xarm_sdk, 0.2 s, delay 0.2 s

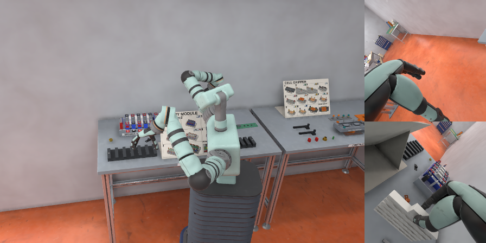R 111 -586 228, -1 1 -100, 97 25 0, 4, tips 13 27 104, 13 49 105, 6 38 53. L 399 299 456, 0 1 -100, -100 0 0, 81, tips 13 10 103, 18 -89 104, 3 -90 105. Base. Camera 219 1422 1287, 2 -85 -52, -100 -4 4
right.set_servo_cartesian([111.1, -585.9, 228.2, -179.7, -0.5, 104.2])
right.set_gripper_position(42)
right.move_thumb(13.0, 27.0, 104.0)
right.move_index(13.3, 49.0, 104.9)
right.move_middle(5.6, 38.2, 52.8)
left.set_servo_cartesian([399.3, 298.7, 456.1, -179.8, 0.3, -90.1])
left.set_gripper_position(850)
left.move_thumb(12.7, 10.3, 103.3)
left.move_index(17.8, -89.0, 104.3)
left.move_middle(3.4, -89.5, 105.2)
base.move(0.0, 0.0, 0.0)

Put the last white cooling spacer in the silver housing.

right.set_servo_cartesian([212.6, -596.4, 248.9, -179.9, -0.1, 103.7])
right.set_gripper_position(0)
right.move_thumb(14.0, 39.6, 99.9)
right.move_index(15.1, 36.9, 100.4)
right.move_middle(5.5, 38.2, 52.7)
left.set_servo_cartesian([399.3, 298.9, 455.9, -179.8, 0.3, -90.1])
base.move(-0.1, -0.1, 0.0)
